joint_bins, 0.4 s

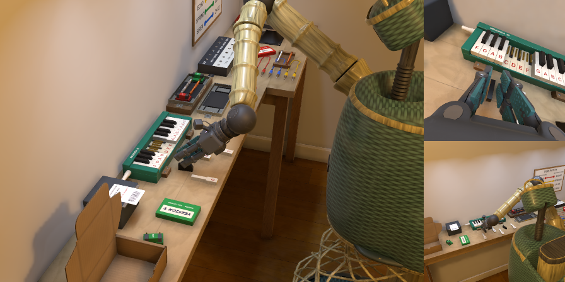R joints 122 17 66 129 59 76 115, 634 94 52, 73 5 -68, 6 -100 0, 20. Torso joints 472. Camera 240 1367 973, 20 -82 -54, -97 -25 3

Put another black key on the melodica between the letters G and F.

127 128 126 128 126 128 129 46 129
